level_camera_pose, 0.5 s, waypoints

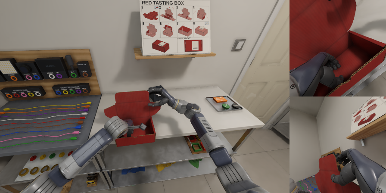R 22 369 495, -97 21 -10, -22 -69 69, 44, tips 15 17 124, 21 76 125, 4 77 126, -12 77 121, -27 79 110. L -80 560 411, 8 100 1, -1 2 -100, 26, tips 15 -25 123, 21 -66 125, 4 -67 124, -13 -70 122, -28 -72 109. Base. Head -7 36. Camera 1397, 0 58 81, 100 0 0
R505592374403521490478431569044t500500500i500500500m500500500r500500500l500500500 L480640353508600501499502400026t500500500i500500500m500500500r500500500l500500500 B500500500 E500500

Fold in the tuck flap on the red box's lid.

R500591373401514493484408536044i500501500 L480644353507600501499501400023t500496500m500499501
